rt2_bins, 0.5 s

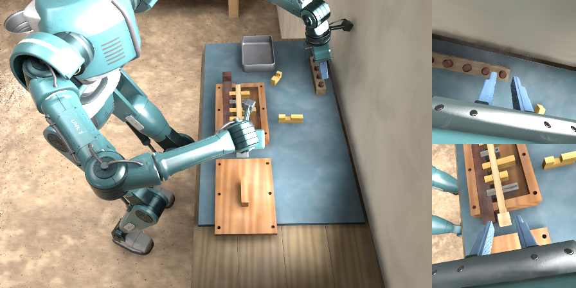R 489 -94 878, -20 55 -81, 94 34 -1, 38. L 647 235 899, 23 8 -97, 34 -94 0, 27. Base. Camera 714 -782 1756, -25 58 -77, 94 34 -5

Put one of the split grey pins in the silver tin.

0 128 129 127 128 128 128 173 128 128 128 128 128 128 192 128 128 128
